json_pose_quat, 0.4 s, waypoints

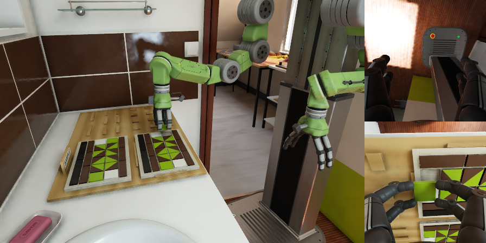R 535 -153 47, 6 3 -100, 17 99 4, 34, tips 18 -26 130, 18 24 130, -18 24 130, -18 -25 130. L 125 200 6, 0 0 -100, 0 -100 0, 126, tips 18 74 147, 18 -74 147, -18 -74 147, -18 74 147. Base. Camera 804 660 456, -37 -83 -41, -91 41 -2
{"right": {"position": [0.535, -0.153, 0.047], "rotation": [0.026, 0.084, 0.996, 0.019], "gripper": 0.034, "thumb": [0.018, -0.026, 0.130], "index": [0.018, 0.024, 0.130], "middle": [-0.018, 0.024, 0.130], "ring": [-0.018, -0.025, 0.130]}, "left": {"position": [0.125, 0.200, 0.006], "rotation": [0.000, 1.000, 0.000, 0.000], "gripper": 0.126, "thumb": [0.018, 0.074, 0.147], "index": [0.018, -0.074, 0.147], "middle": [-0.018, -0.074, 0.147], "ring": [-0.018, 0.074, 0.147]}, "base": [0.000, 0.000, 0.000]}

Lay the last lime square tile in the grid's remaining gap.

{"right": {"position": [0.523, -0.139, 0.035], "rotation": [0.024, 0.084, 0.996, 0.022], "gripper": 0.019, "thumb": [0.018, -0.024, 0.130], "index": [0.018, 0.018, 0.128], "middle": [-0.018, 0.018, 0.127], "ring": [-0.018, -0.018, 0.128]}, "left": {"position": [0.126, 0.199, 0.006]}}
